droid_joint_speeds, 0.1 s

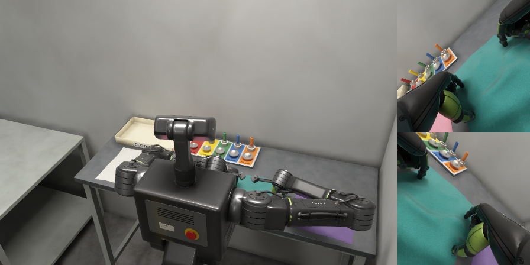R joints 74 70 -93 135 -141 64 -111, 398 -227 14, 0 0 -100, 99 14 0, 49, tips 15 3 124, 15 91 125, 6 43 75, -10 40 66, -22 39 59. L joints 64 16 -83 118 30 -98 84, 397 -34 15, 0 -1 -100, -99 15 0, 43, tips 15 -7 125, 15 -86 125, 6 -44 72, -10 -40 64, -21 -39 58. Torso joints 389. Base. Camera -787 -394 1172, 76 32 -57, 36 -93 -5

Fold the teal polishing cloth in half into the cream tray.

[0.00, 0.00, 0.00, 0.00, 0.00, 0.00, 0.00, 0.48, 0.000, 0.000, 0.000, 0.000, 0.000, 0.000, 0.000, 0.000, 0.000, 0.000, 0.000, 0.000, 0.000, 0.000, 0.000, 0.00, 0.00, 0.00, 0.00, 0.00, 0.00, 0.00, 0.74, 0.001, 0.012, -0.004, 0.000, 0.000, 0.000, 0.000, -0.001, -0.018, 0.000, 0.000, -0.018, 0.003, -0.005, -0.018, 0.000, 0.000, 0.000, 0.00]
